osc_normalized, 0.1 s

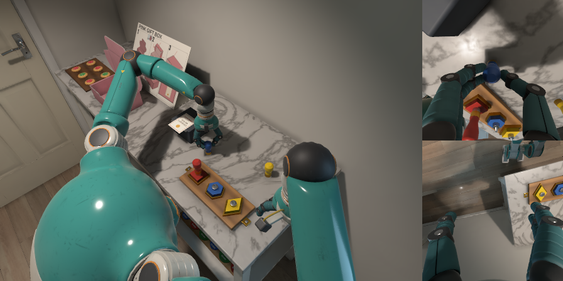R 330 -298 1141, 0 0 -100, 0 100 0, 126, tips 0 -75 146, 12 74 147, -12 74 147. L 425 208 921, -1 0 -100, 86 -50 -1, 22, tips 0 20 145, 12 -19 147, -12 -19 147. Base. Camera 89 -449 1702, 33 61 -72, 85 -52 -6

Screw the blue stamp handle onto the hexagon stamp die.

[0.000, 0.000, 0.000, 0.000, 0.000, 0.000, -1.00, 0.000, 0.000, 0.000, 0.000, 0.000, 0.000, 0.000, 0.000, 0.000, -0.014, -0.064, 0.083, 0.000, 0.000, 0.152, 0.88, 0.000, 0.000, 0.000, 0.000, 0.000, 0.000, 0.000, 0.000, 0.000, 0.000, 0.000, 0.000]
